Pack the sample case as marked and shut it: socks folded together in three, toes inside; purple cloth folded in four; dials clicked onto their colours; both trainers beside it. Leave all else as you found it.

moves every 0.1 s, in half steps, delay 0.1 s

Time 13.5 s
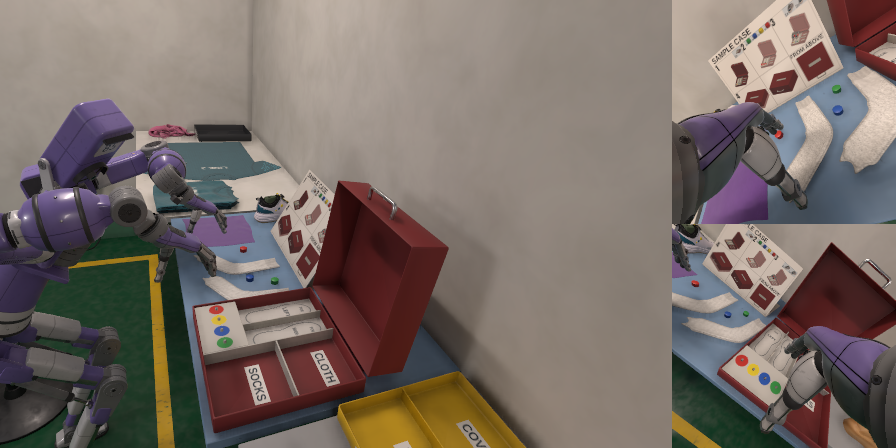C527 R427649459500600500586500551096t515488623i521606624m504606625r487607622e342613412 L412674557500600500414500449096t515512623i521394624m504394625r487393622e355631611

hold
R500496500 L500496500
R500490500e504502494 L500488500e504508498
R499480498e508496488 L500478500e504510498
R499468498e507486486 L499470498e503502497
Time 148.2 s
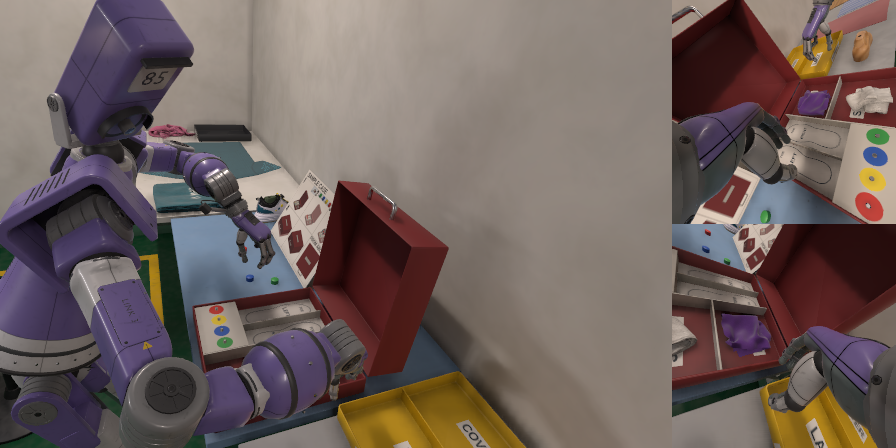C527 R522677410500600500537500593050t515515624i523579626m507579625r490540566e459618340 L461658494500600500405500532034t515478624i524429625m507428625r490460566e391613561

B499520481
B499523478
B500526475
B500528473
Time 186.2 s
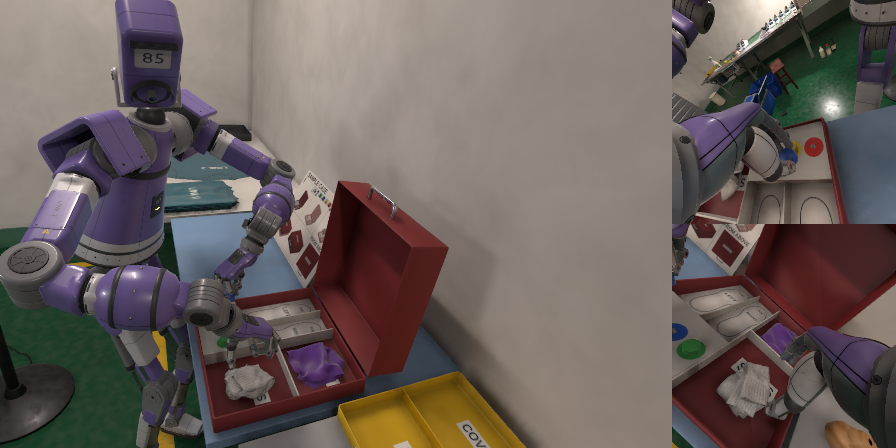C527 R473677423499600500582501557070t515504625i523589626m506590626r490540566e382618402 L447681478500600500571500570018t515472624i524440625m506439625r490457555e467626565

L493516410500514500500
L496532443
L498544475497502499500
L501540497
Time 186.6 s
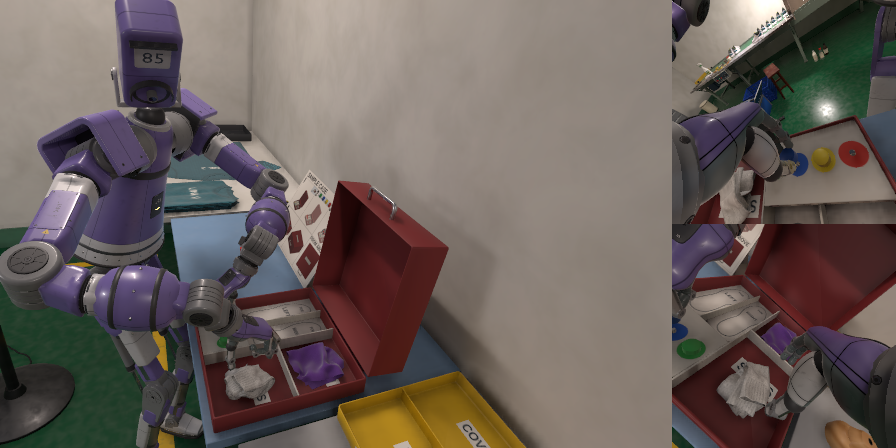C527 R473677423499600500582501557070t515504625i523589626m506590626r490540566e382618402 L446687465499600501575500566018t515472624i524440625m506439625r490457555e463629550

L501526502
L500518500
L500512500
L500506500
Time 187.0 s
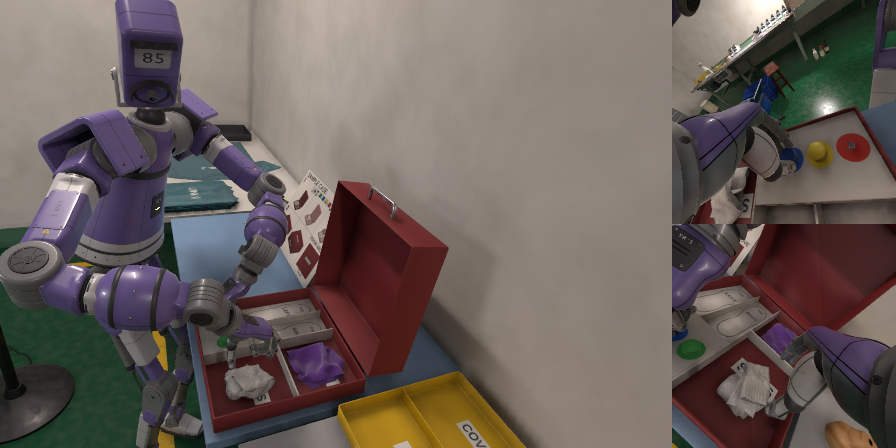C527 R473677423499600500582501557070t515504625i523589626m506590626r490540566e382618402 L446691465500600500575500566018t515472624i524440625m506439625r490457555e461631550

hold
hold
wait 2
L500506500i497516494m500511495
L500512500
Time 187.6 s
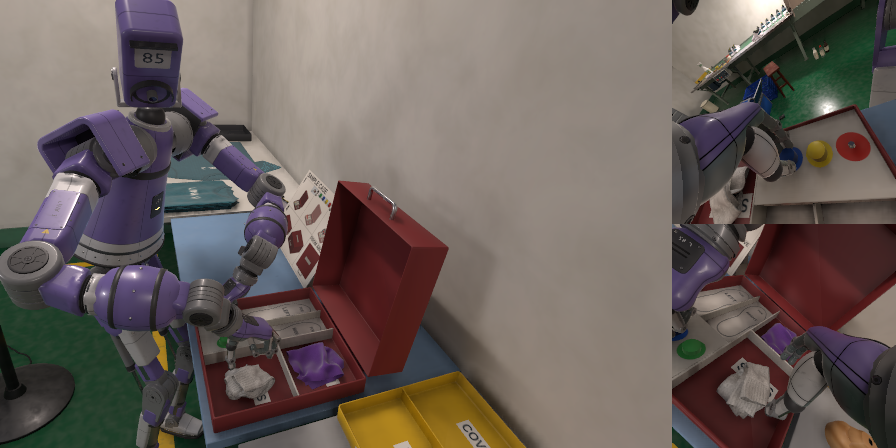C527 R473677423499600500582501557070t515504625i523589626m506590626r490540566e382618402 L446692465500600500575500566018t515472624i525440625m506439625r490457555e461631550

L500516500e498500496
L500516500
L501516502
hold
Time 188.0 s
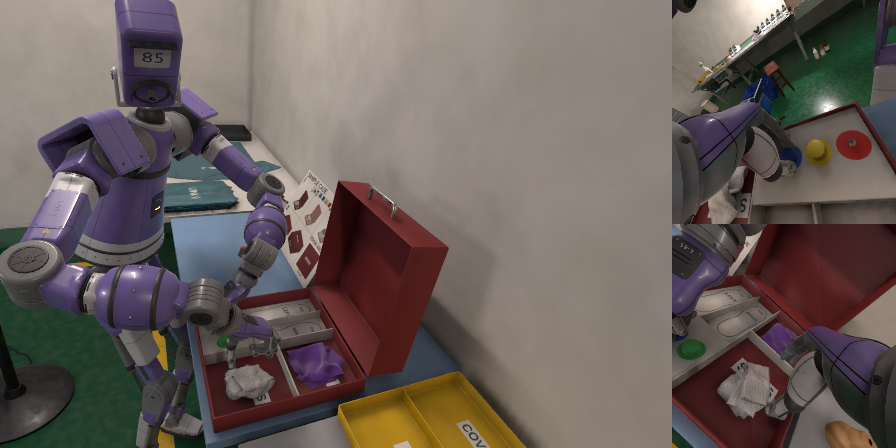C527 R473677424499600500582501557070t515504625i523589626m506590626r490540566e382618402 L446693464500600499575501566017t515472624i525441625m507440624r490457555e461631550

hold
L501510502t504478493i497512496m499508497
L501508502t501493498i499504499m500503499
L501506502t500501500i500499500m500499500
L501502502t500501500i500499500m500499500
L501496502t500501500i500498500m500498500
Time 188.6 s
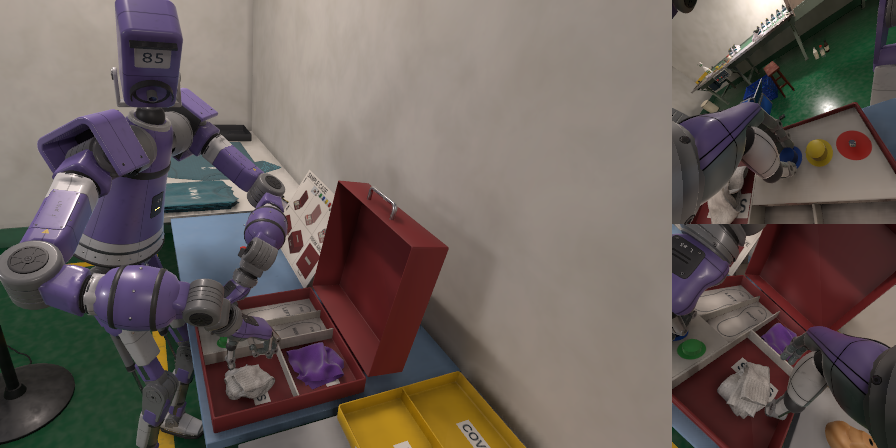C527 R473677423499600500582501557070t515504625i523589626m506590626r490540566e382618402 L446693464500600500575500566021t515474624i526439626m507439625r490457555e461631550

L499484503t500502500i500498500m500498500
L500458504t500505500i500493500m500494500r500501502
L500436515t500509500i499487500m500488500r500501505
L497444549500504500500t500508500i499487499m500487500r500503506
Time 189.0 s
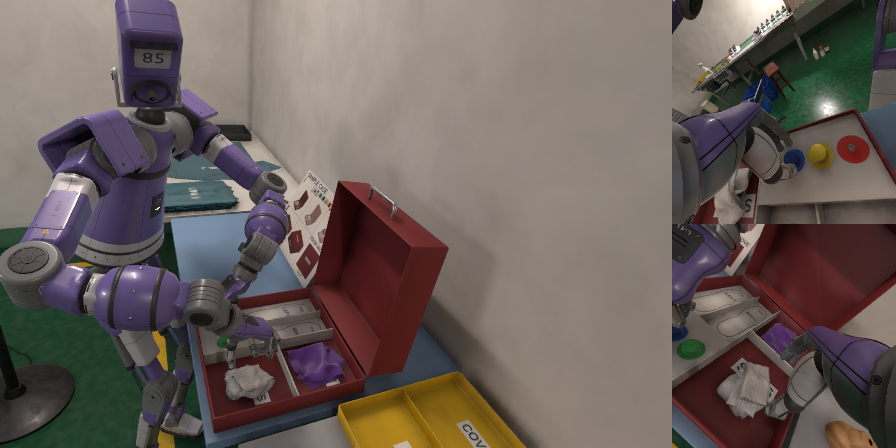C527 R473677423499600500582501557070t515504625i523589626m506590626r490540566e382618402 L446685466500600500575500566034t515480624i525431626m507431625r490458558e464628552

L494466585500508500500t500504500i499491499r500502506e524482579
L493488603500508500500i499496500r500501505
L492496612501508502500r500500504
L491500612503508501500
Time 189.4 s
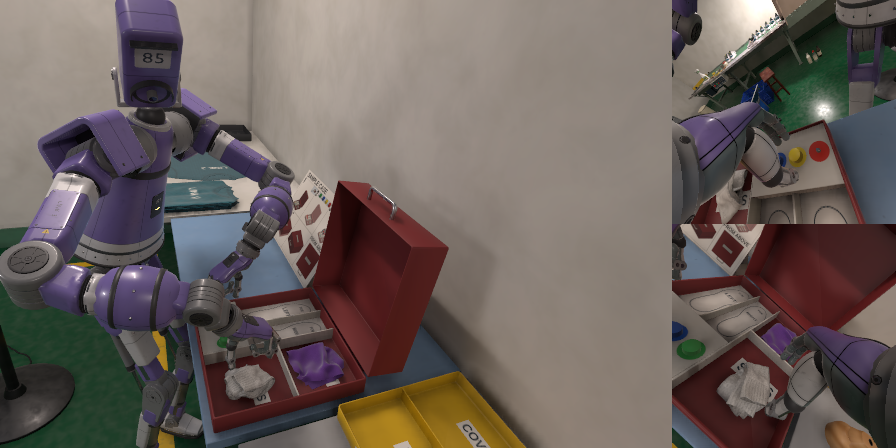C527 R473677424499600500582501557070t515504625i523589626m506590626r490540566e382618402 L445680485501600499579500562047t515484624i524422625m507422625r490460565e467625571

L491500612503510501500
L492500610501510502500e489486598
L493500613501508502500
L492500610501508502500
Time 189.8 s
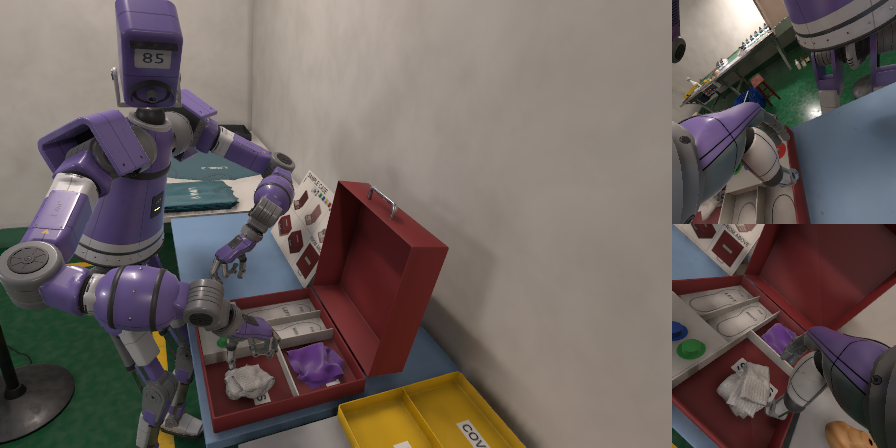C527 R473677423499600500582501557070t515504625i523589626m506590626r490540566e382618402 L443680506500600499582500557047t515484624i524422625m507422625r490460566e465624587

L492500610503508501500
L492502610503508501500
L492502612500510500500
L492502610501510502500e450464588
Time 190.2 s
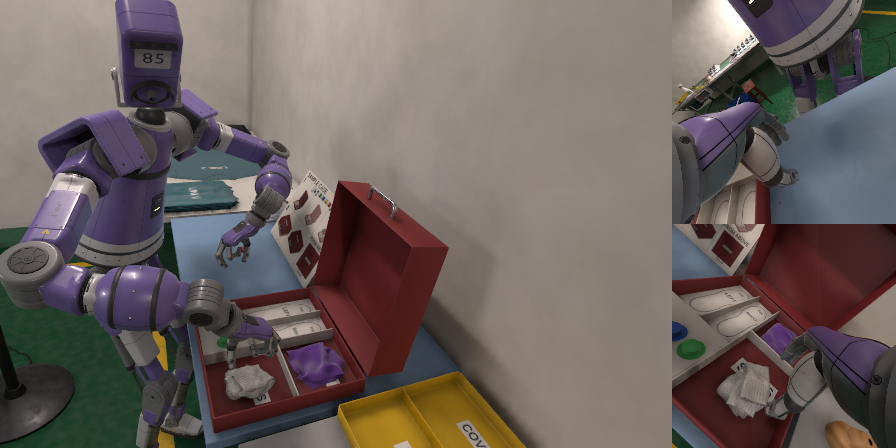C527 R473677423499600500582501557070t515504625i523589626m506590626r490540566e382618402 L441680531500600499586500552047t515484624i524422625m507422625r490460566e456619613

L492502610503508501500e446460583
L492502610503508501500e441460577
L492504610503508501500
L493502609500508500500
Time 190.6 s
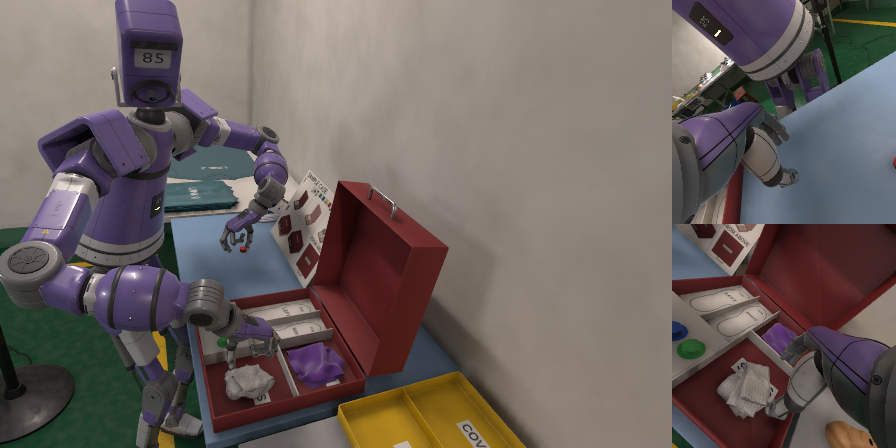C527 R473677423499600500582501557070t515504625i523589626m506590626r490540566e382618402 L439680554500600500588500547047t515484624i524422625m507422625r490460566e443610629

L492502612500508500500
L492504610501508502500
L492508605503508501500
L494526589502508499500
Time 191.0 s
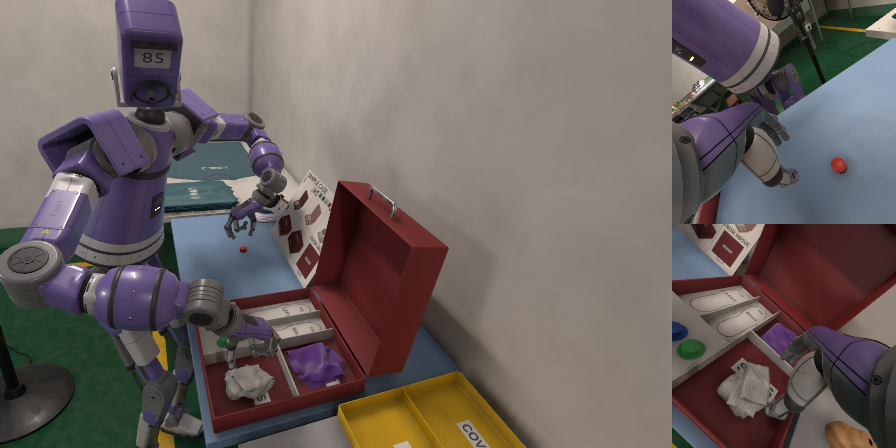C527 R473677423499600500582501557070t515504625i523589626m506590626r490540566e382618402 L438681575500600499591500542047t515484624i524422625m507422625r490460566e431603638

L495546567502506499500
L498558536
L499558513
L501536502
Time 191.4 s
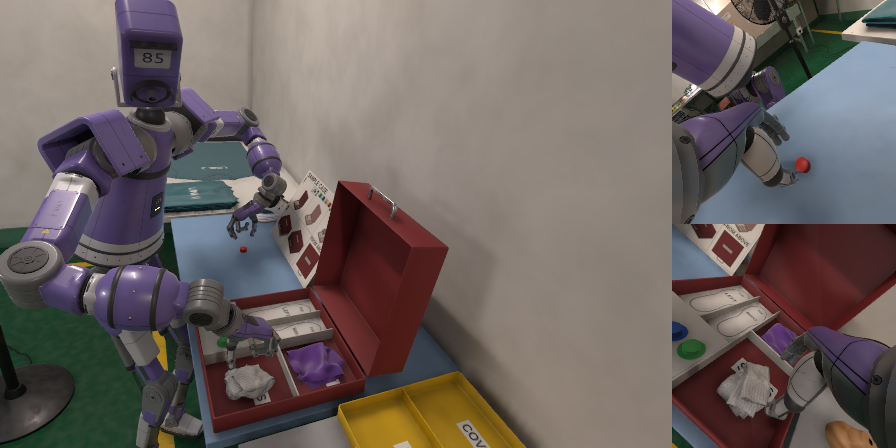C527 R473677423499600500582501557070t515504625i523589626m506590626r490540566e382618402 L437692587500600500592500539047t515484624i524422625m507422625r490460566e426602641

L500512500
hold
L499500498
hold
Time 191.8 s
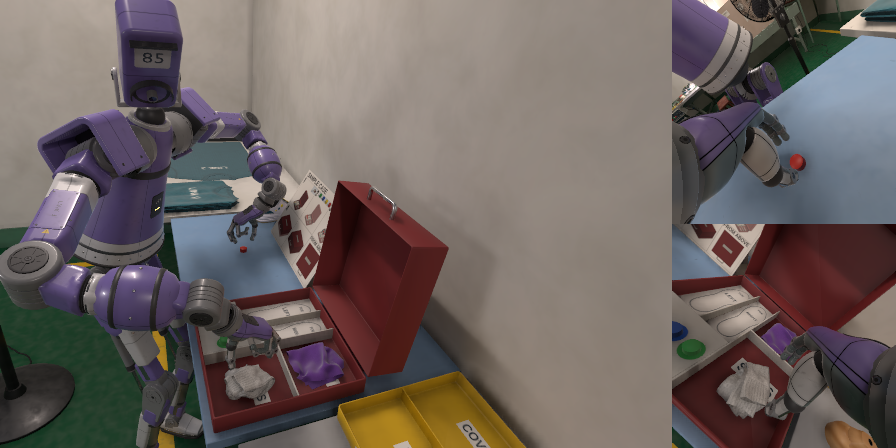C527 R473677423499600500582501557070t515504625i523589626m506590626r490540566e382618402 L437693587500600500592500539047t515484624i524422625m507422625r490460566e427603640

hold
hold
L500516500t500495500i500505500m500504500
L502534499
L502544499t500495500i500505500m500504500
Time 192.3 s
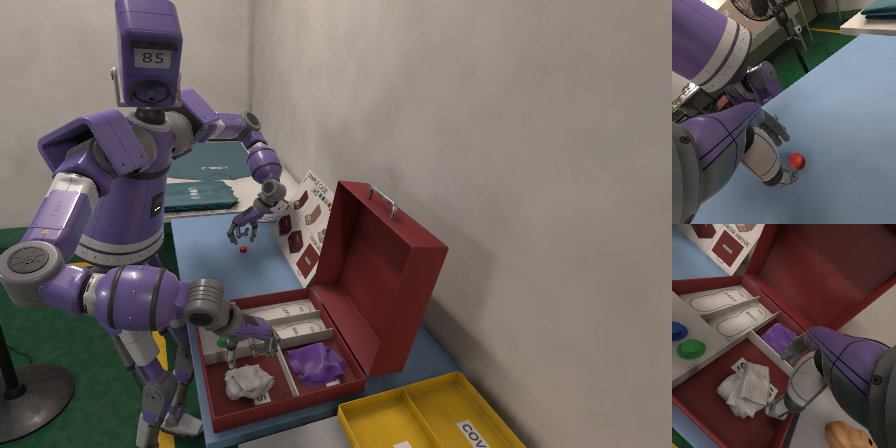C527 R473677423499600500582501557070t515504625i523589626m506590626r490540566e382618402 L437697586500600500592500539040t515480624i524426625m507425625r490460566e428605640

L500538500t500496500i500505500m500504500
L498524501t500497500i500505500m500504500
Lt500497500i500505500m500504500
Lt500496500i500505500m500504501
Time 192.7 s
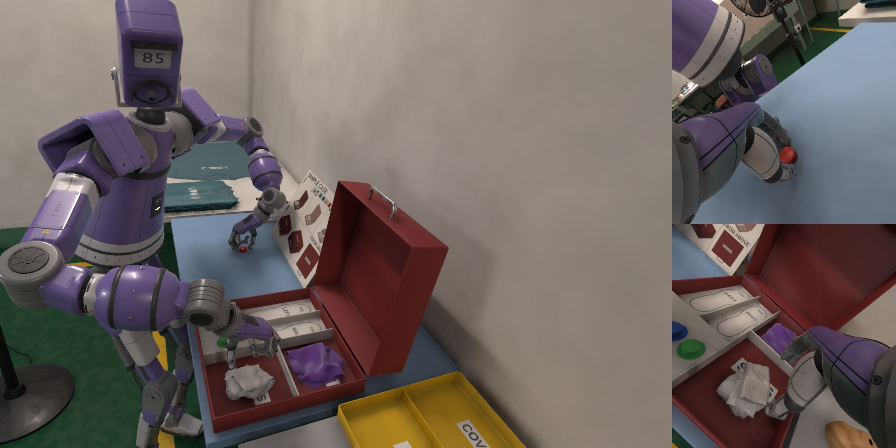C527 R473677423499600500582501557070t515504625i523589626m506590626r490540566e382618402 L437702587500600500592500539030t515476624i524432625m507430625r490460566e429607638

Lt500496500i500505500m500504501
Lt500496500i500505500m500505500
Lt500496500i500505500m500506500
Lt500501500i500501500m500506500
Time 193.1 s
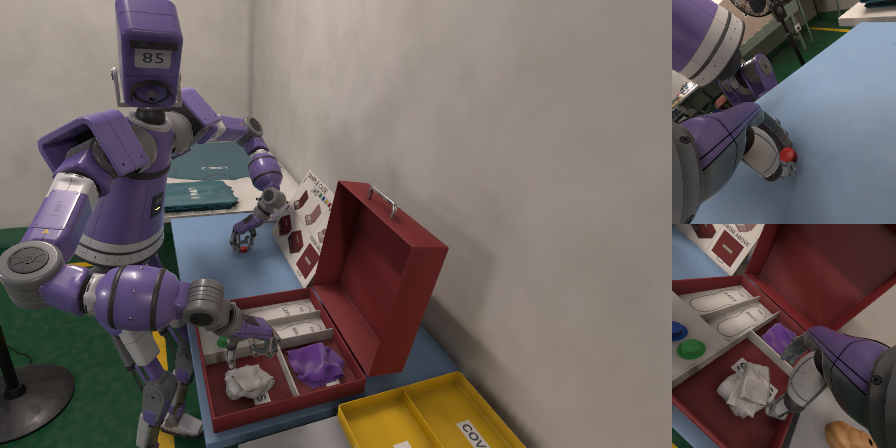C527 R473677423499600500582501557070t515504625i523589626m506590626r490540566e382618402 L437702586500600500592500539022t515473625i524437626m507436626r490460566e429607638

Lt500499500i500502500m500501500
Lt501488497i499506498m499504498r500500499
Lt502477493i498511496m499507496r500500497
Lm499508496
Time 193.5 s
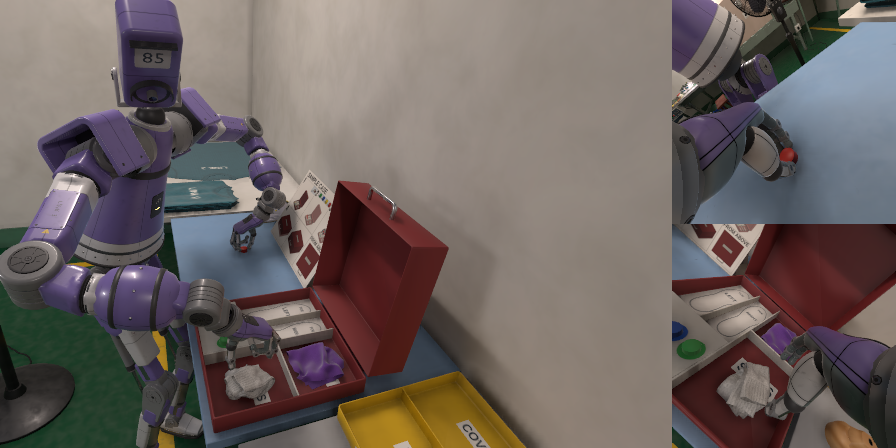C527 R473677423499600500582501557070t515504625i523589626m506590626r490540566e382618402 L437702586500600500592500539019t515472624i524439625m506438625r490460565e429607638

Lt502479494i498511497m500509496r500500497
L500496500r500500497
L500476500i498511496
L500450500r500499497
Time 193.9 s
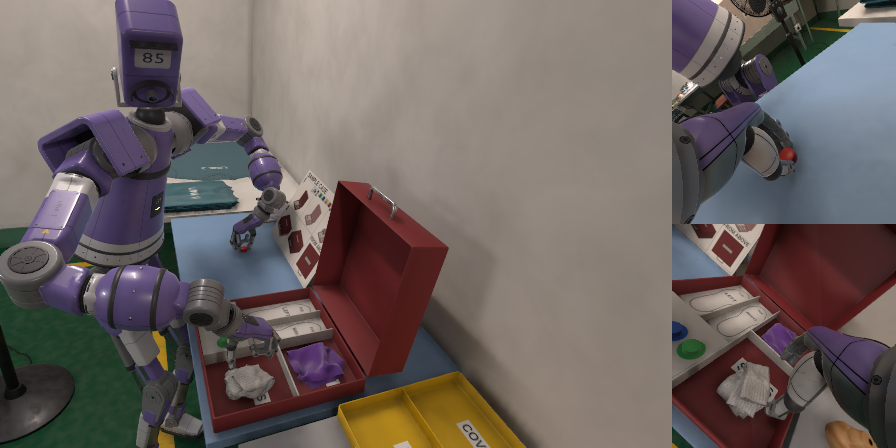C527 R473677423499600500582501557070t515504625i523589626m506590626r490540566e382618402 L437700586500600500592500539018t514471624i524439626m506438625r490460561e429606639

L500424500
L501412491t503478493i498511496m499510496r500499497
L502424462t503475491i497513495m499511495
L499448429t504473490i497514495m500513495r500499498
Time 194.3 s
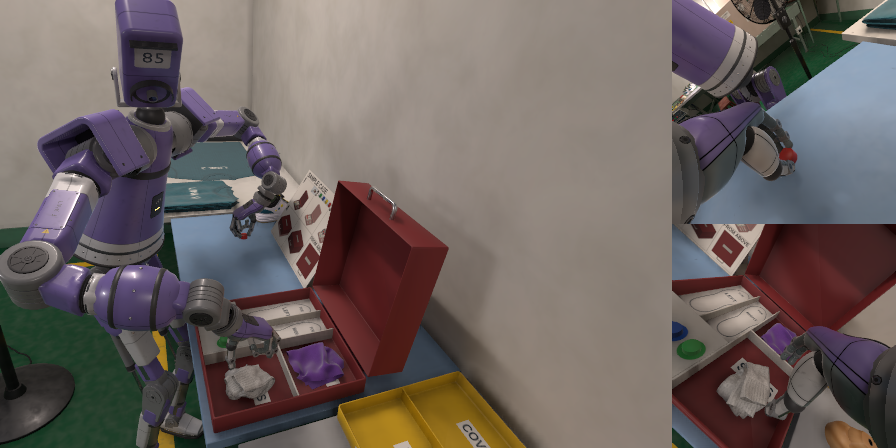C527 R473677424499600500582501557070t515504625i523589626m506590626r490540566e382618402 L437684583501600500592499539018t514471624i524439625m505438625r490459557e425600641

L499474405t504472489e559526469
L501488393i497515495r500499499
L503496393m499513494r500499499
L500498392
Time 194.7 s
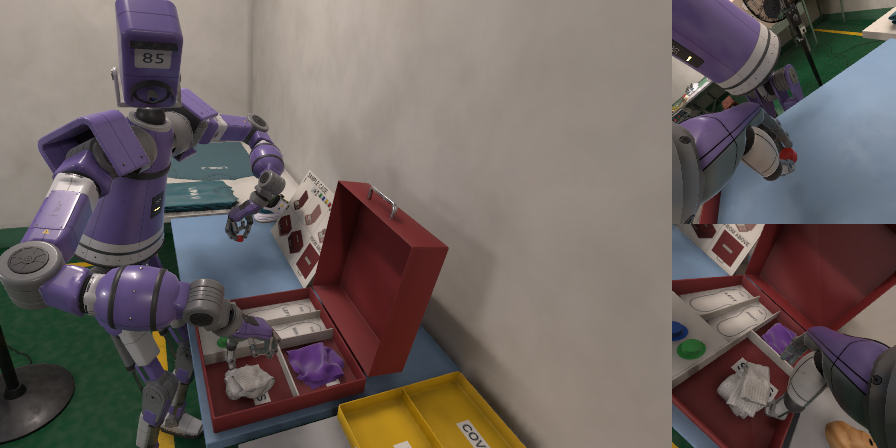C527 R473677423499600500582501557070t515504625i523589626m506590626r490540566e382618402 L437680562500600501592500539018t515470624i523438626m507437626r490457556e439607633

L500498392
L500498392
L500498392
L499500390e559532408
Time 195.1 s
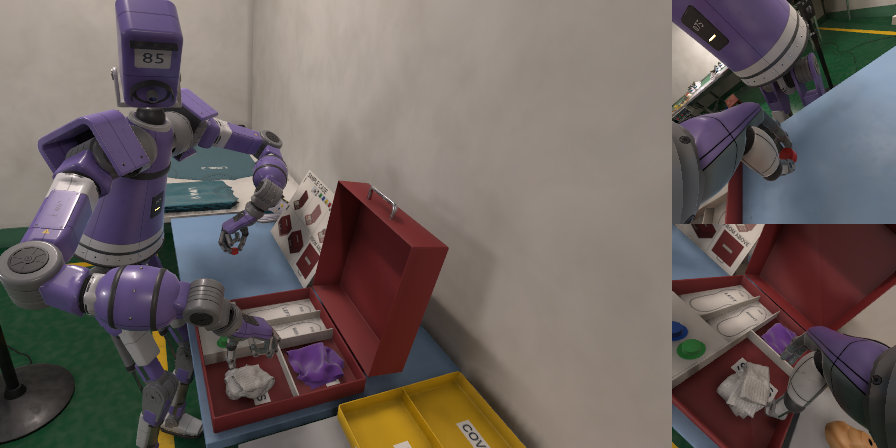C527 R473677423499600500582501557070t515504625i523589626m506590626r490540566e382618402 L437680540500600501592500539018t515470624i523438626m506437625r490457556e453617616

L499500390e552528402
L500500392e545526401
L499502394e536524400
L499502394t503474490i498516494
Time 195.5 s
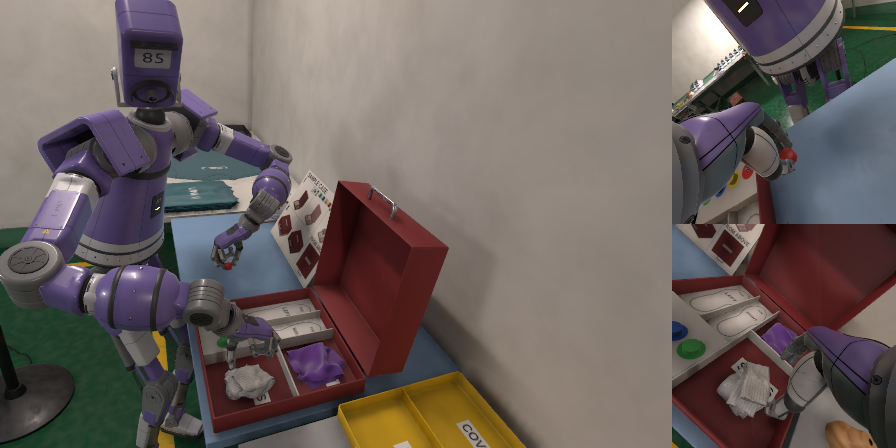C527 R473677424499600500582501557070t515504625i523589626m506590626r490540566e382618402 L437680517500600501592500539018t515470624i523438626m506437625r490457556e464623595

L501502393
L500502392
L499506394
L499514403
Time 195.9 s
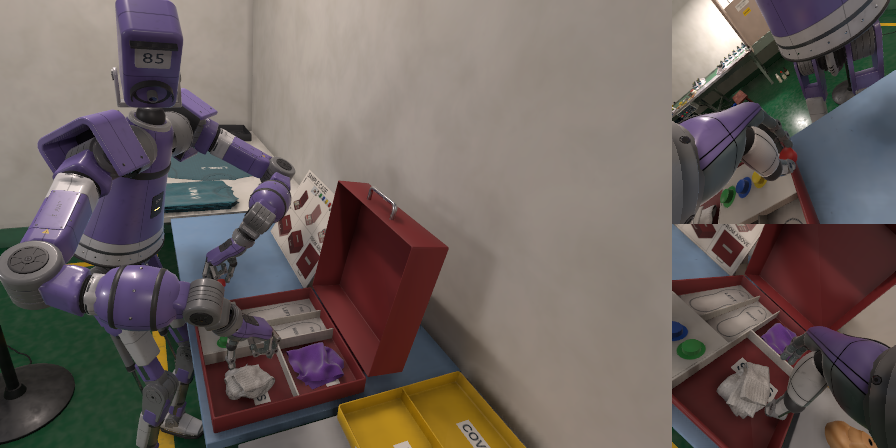C527 R473677423499600500582501557070t515504625i523589626m506590626r490540566e382618402 L437681494500600501592500539017t515470624i524439626m506437625r490457556e466626572

L499532440e492512440
L499546477
L501542497
L501528502
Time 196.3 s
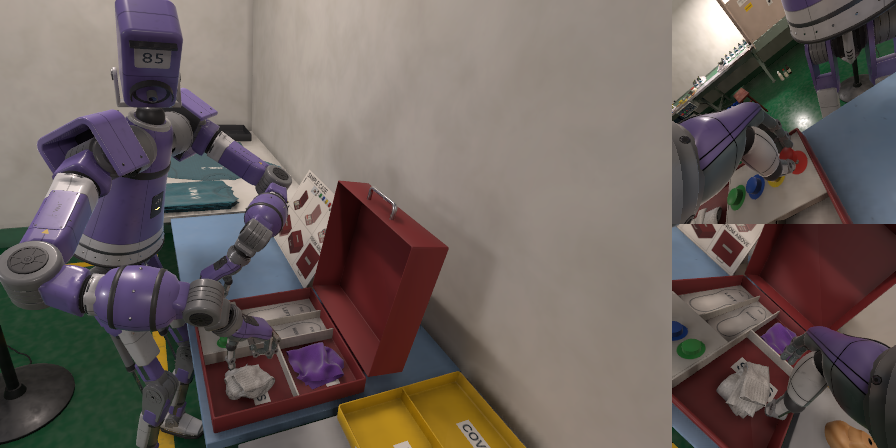C527 R473677423499600500582501557070t515504625i523589626m506590626r490540566e382618402 L437689486500600501592500539017t515470624i524439626m506437625r490457556e464630564

L501516502
L501512502
L500508500
hold
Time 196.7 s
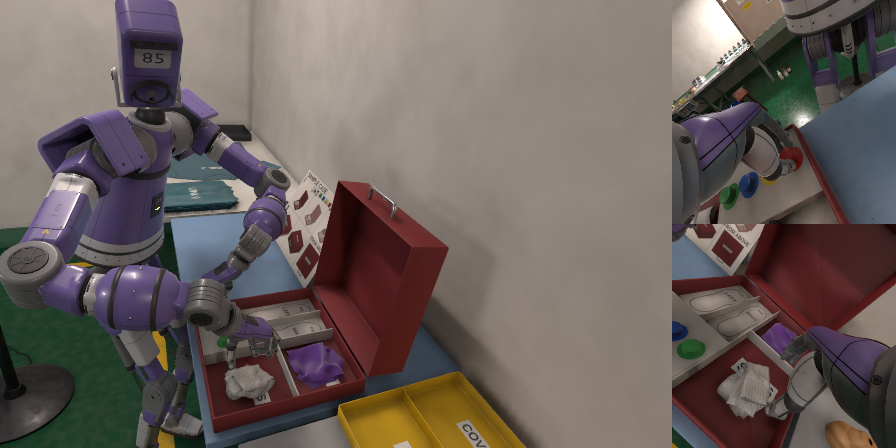C527 R473677423499600500582501557070t515504625i523589626m506590626r490540566e382618402 L437691486500600500592500539017t515470624i524439626m506437625r490457556e464631564

L500500500
hold
hold
L500506500
L500512500
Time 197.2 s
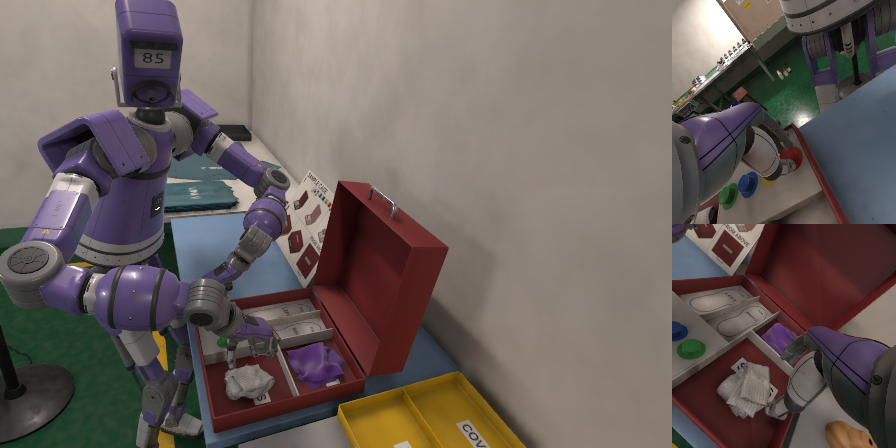C527 R473677423499600500582501557070t515504625i523589626m506590626r490540566e382618402 L437692486500600500592500539017t515470624i524439626m506437625r490457556e464631564

L500516500
L500516500
L500516500
hold
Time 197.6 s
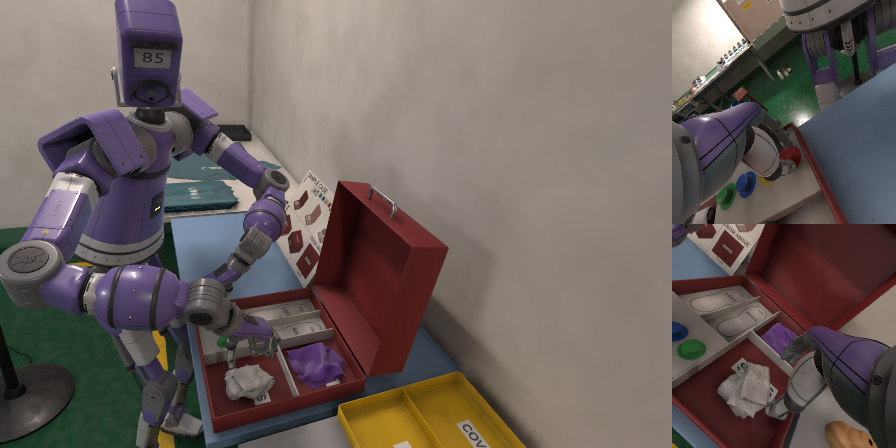C527 R473677424499600500582501557070t515504625i523589626m506590626r490540566e382618402 L437693486500600500592500539017t515471624i524439625m506439624r490457556e463632564

hold
L503510501t501485496i498507498m500506498
L503508501t500499500i500500501m500500501
L503506501t500501500i500499500m500499500
L501502502t500501500i500499500m500499500
L501494502t500502499i500499499m500498499
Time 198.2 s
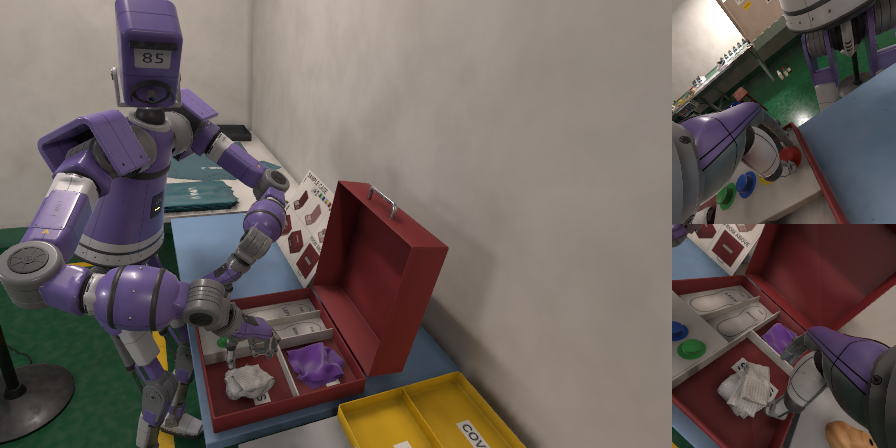C527 R473677423499600500582501557070t515504625i523589626m506590626r490540566e382618402 L437693486500600500592500539021t515473624i524437626m506437625r490457556e463632564

L501482502t500502500i500498500m500498500
L503456503t500507500i500489499m500491500r500502504
L509434511500498500500t500510500i499485499m500487500r500501505
L526440541500488500500i499489500m500490500r500501505e519466557
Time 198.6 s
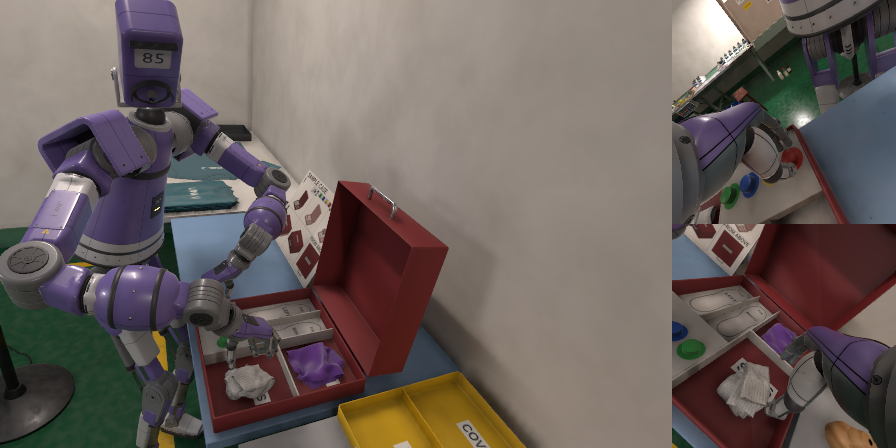C527 R473677423499600500582501557070t515504625i523589626m506590626r490540566e382618402 L438686487500600500592500539033t515478624i524430625m506430625r490458558e465628566

L544464575500476500500r500501506e511470595
L556480592501470502500e500476615
L559486595501472502500t501500501r500501504
L558492593500472500500
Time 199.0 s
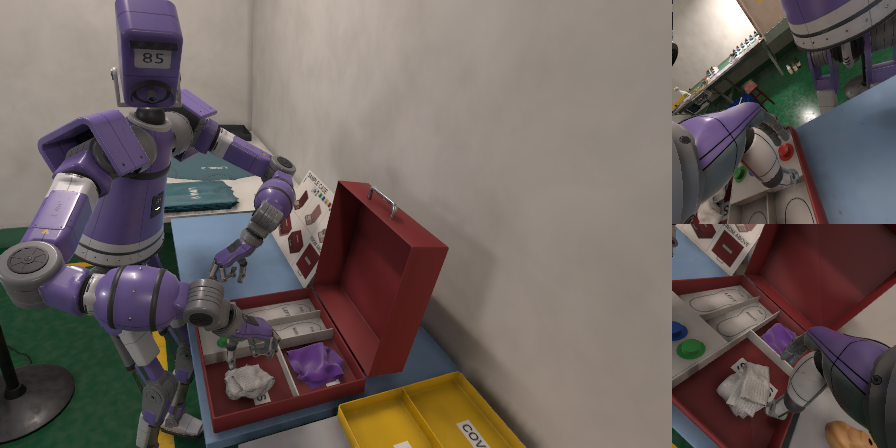C527 R473677424499600500582501557070t515504625i523589626m506590626r490540566e382618402 L447679502500600500584500554047t515484624i523422626m506423625r490459565e466623588

L558490593500472500500
L559492595501470502500
L556492592501472502500
L558490593500472500500e462466581
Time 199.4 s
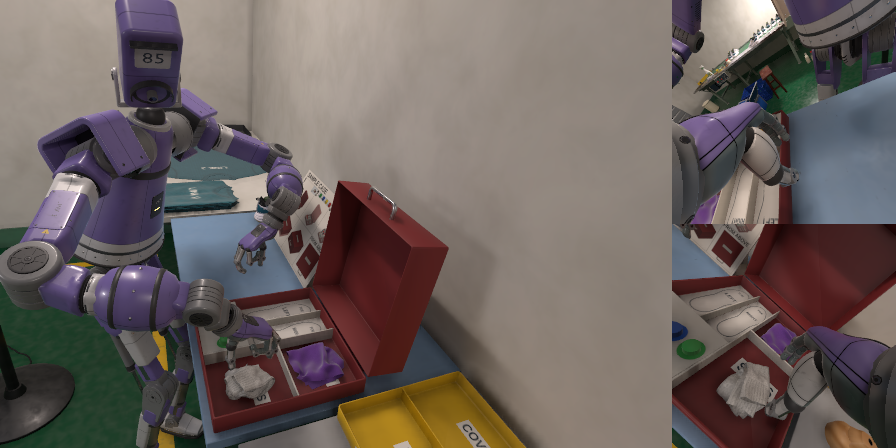C527 R473677424499600500582501557070t515504625i523589626m506590626r490540566e382618402 L459677522500600500571500571046t515484625i523422626m506423625r490460566e459618608

L557490589502474499500
L550492579502476499500
L536496561500482500500
L520498533500490500500
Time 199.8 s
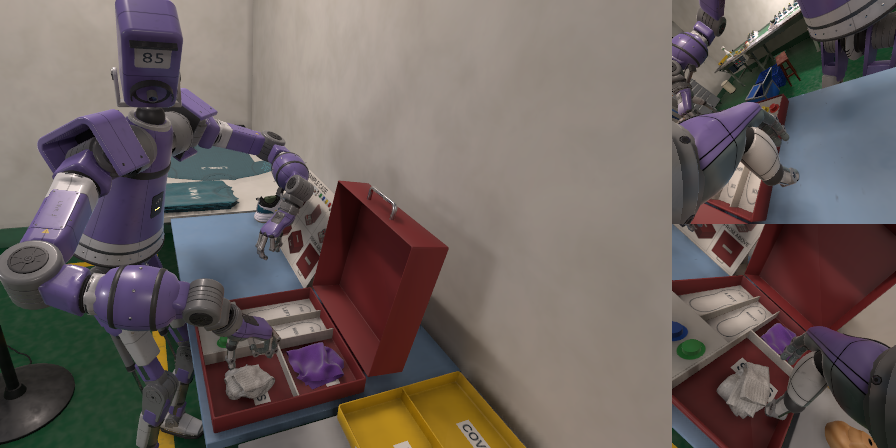C527 R473677423499600500582501557070t515504625i523589626m506590626r490540566e382618402 L469675538500600500558500581046t515484625i523422626m506423625r490460566e453613619

hold
L500500500
hold
B500501501
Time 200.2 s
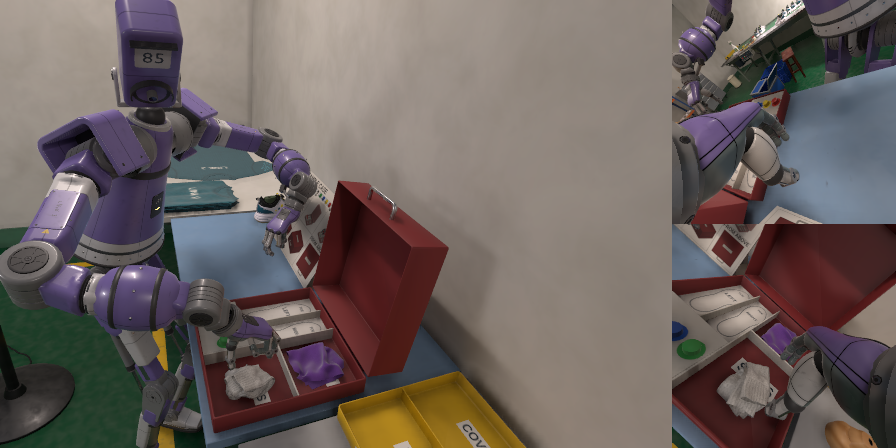C527 R473677423499600500582501557070t515504625i523589626m506590626r490540566e382618402 L472675542500600500555500584046t515484625i523422626m506423625r490460566e451612622

B499503508
B497507523
B495513540
B493517553
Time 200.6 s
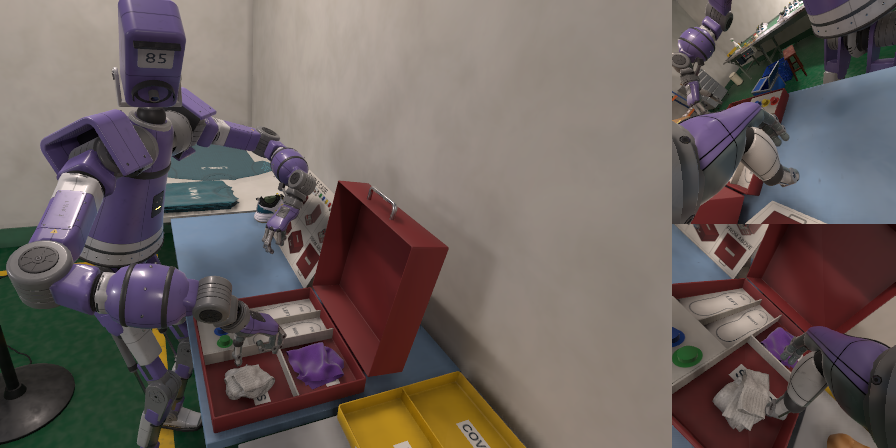C527 R478677432499600500578501562070t515504625i523589626m506590626r490540566e389618406 L470675550500600500549500587046t515484625i523422626m506423625r490460566e444612629

B491520563
B490522570
B489523572
B490522568
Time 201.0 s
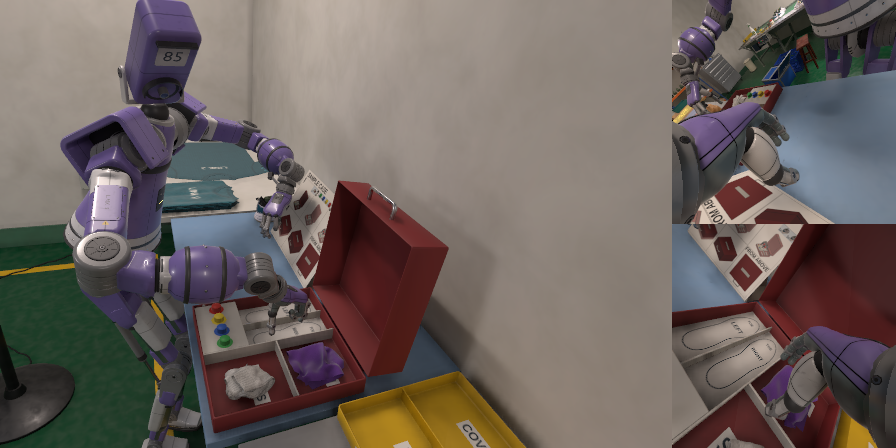C527 R491677459499600500567501575070t515504625i523589626m506590626r490540566e405618416 L462675574500600500534500594046t515484625i523422626m506423625r490460566e427612644

B491520561
B493515549
B495511535
B498506520
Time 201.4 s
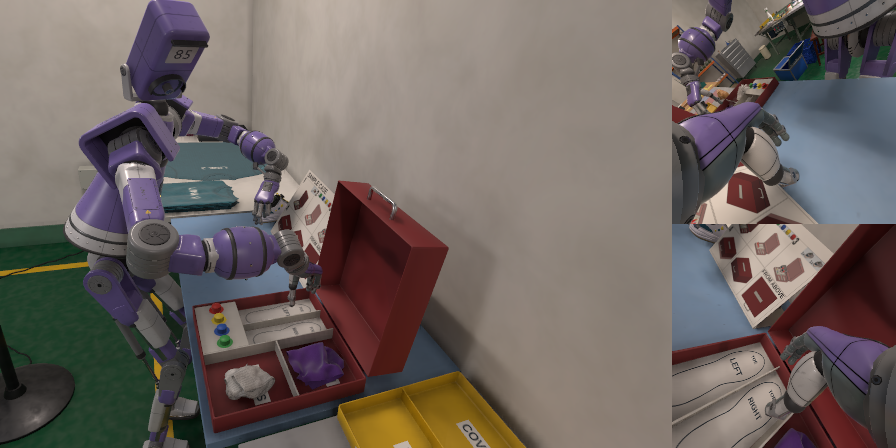C527 R498677489499600499553501585070t515504625i523589626m506590626r490540566e423618433 L450675597500600500517500599046t515484625i523422626m506423625r490460566e399612662

hold
hold
hold
hold
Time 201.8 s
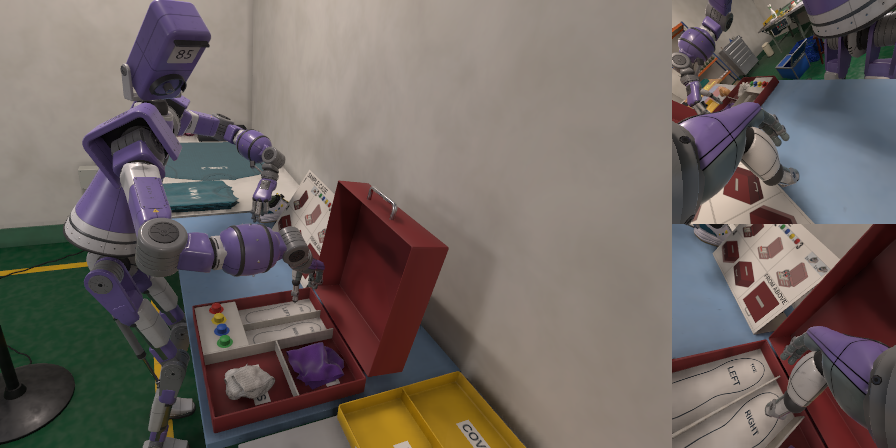C527 R498677490499600500552501586070t515504625i523589626m506590626r490540566e424618434 L449675598500600500516500599046t515484625i523422626m506423625r490460566e398612663

hold
hold
hold
L502500504
L503498523500494500500
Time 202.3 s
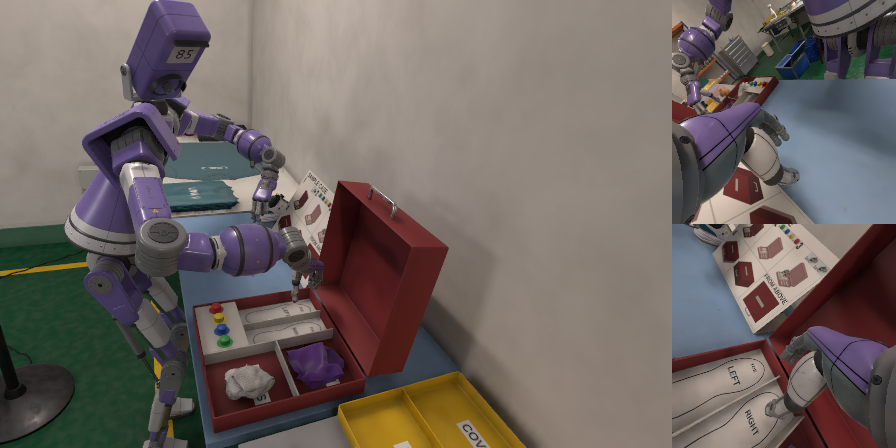C527 R498677490499600500552501586070t515504625i523589626m506590626r490540566e424618434 L449675598500600500516500599046t515484625i523422626m506423625r490460566e398612663

L507496547500488500500
L513492573500480500500
L516492591500476500500
L517490599500474500500
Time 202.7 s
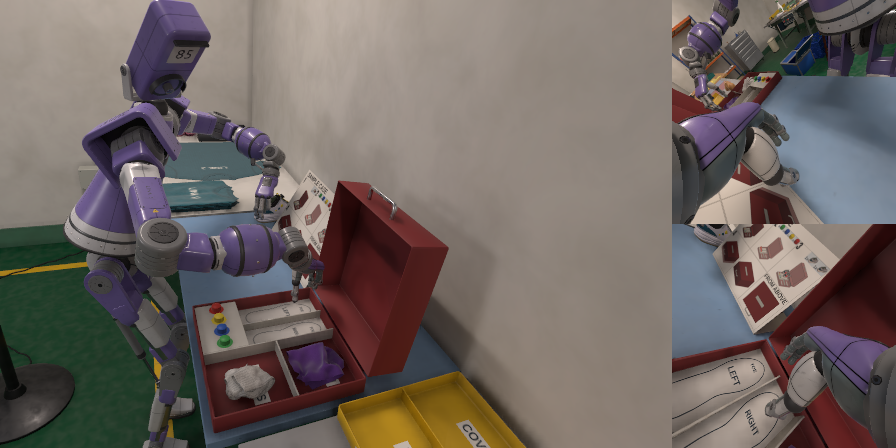C527 R498677491499600500552501586070t515504625i523589626m506590626r490540566e424618434 L451673609500600500506500600046t515484625i523422626m506423625r490460566e391610666

L516490602500474500500
L516490602500474500500
L517492599501474502500
L516492602503474501500e485482506
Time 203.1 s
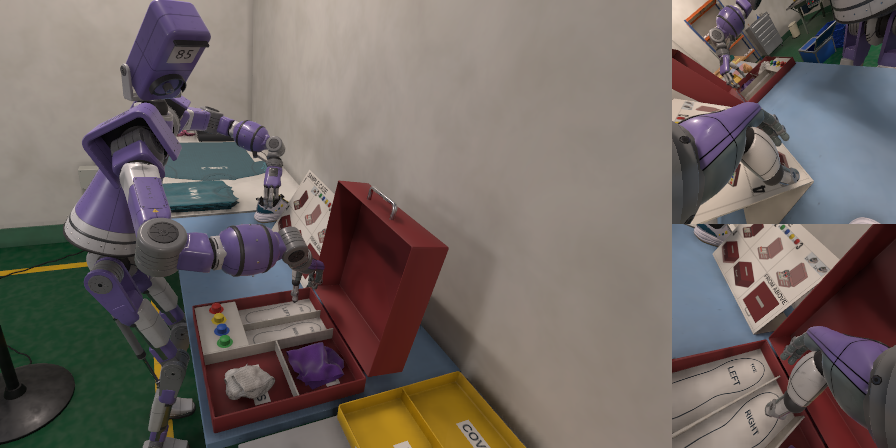C527 R498677491499600500552501586070t515504625i523589626m506590626r490540566e424618434 L454672628500600499489501599046t515484625i523422626m506423625r490460566e386607668

L516490602502474499500
L516490602502474499500
L515492598500474500500
L512492582500478500500
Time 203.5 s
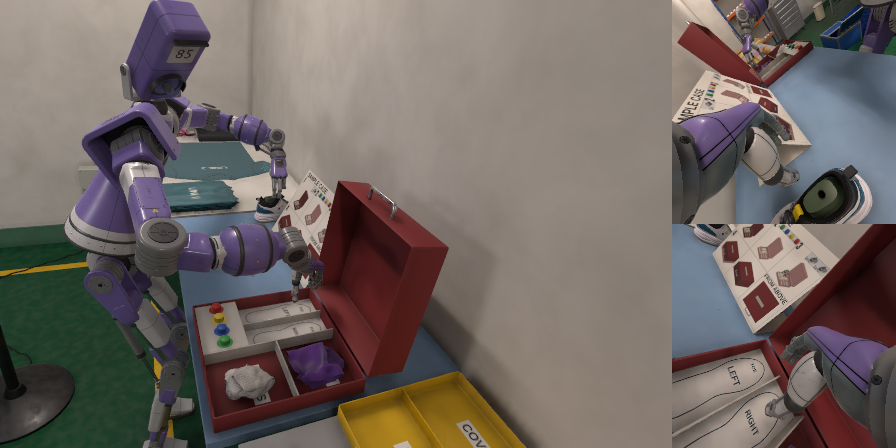C527 R498677491499600500552501586070t515504625i523589626m506590626r490540566e424618434 L458670652500600500468500595046t515484625i523422626m506423625r490460566e383605669

L509494563502484499500
L505498533502490499500
L502498510
hold
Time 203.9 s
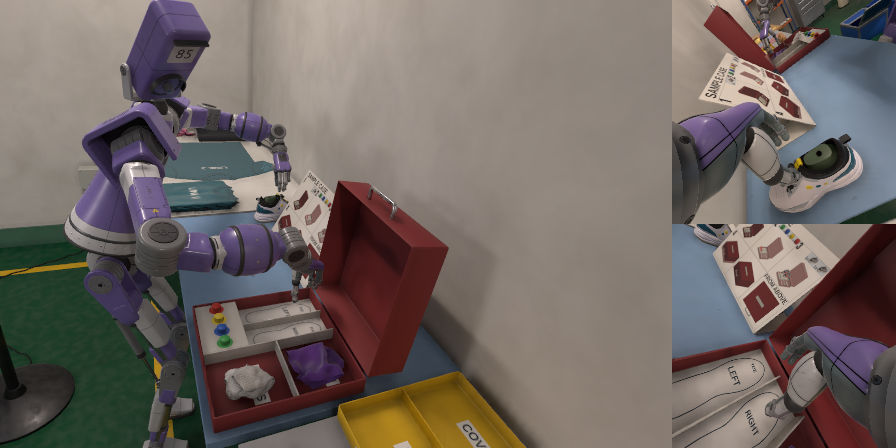C527 R498677491499600500552501586070t515504625i523589626m506590626r490540566e424618434 L459669663500600500458500591046t515484625i523422626m506423625r490460566e384605669

L500500500
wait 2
Lt500501500i500499501m500499501
Lt500507500i500492501m500495501r500501505
Lt500517501i499483501m499486502r499499524
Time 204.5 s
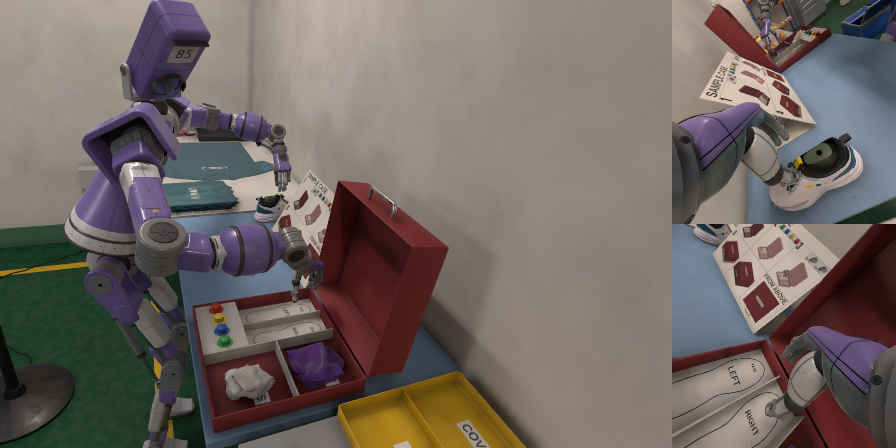C527 R498677491499600500552501586070t515504625i523589626m506590626r490540566e424618434 L459668663500600500458500591051t515486625i524419626m506421626r490460567e384605669

Lt500524499i498477498m498478500r498473550
Lt500520498i498484498m498477499r498445548
Li499490497r499438526
Li499496499r500466505
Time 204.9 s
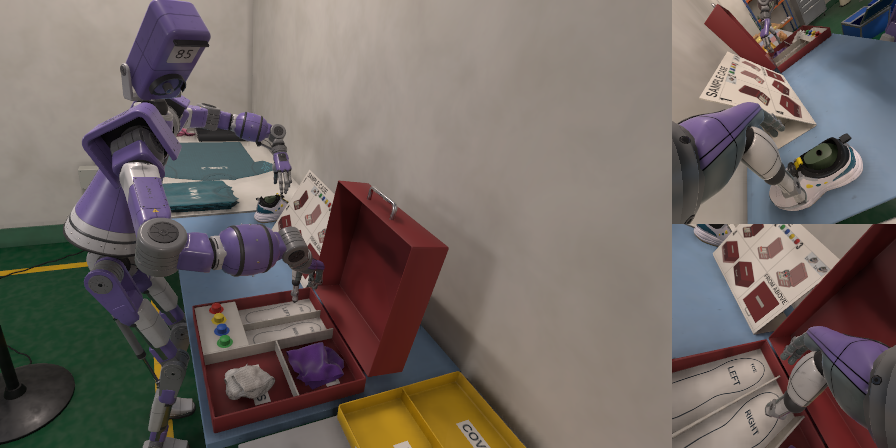C527 R498677491499600500552501586070t515504625i523589626m506590626r490540566e424618434 L459669663500600500458500591096t515511624i522396625m504395626r488410624e384605669

Lt500502499r500484498
Lr500493498
Lt500501500
L500504500t500492502i500503501m500503500r500502500
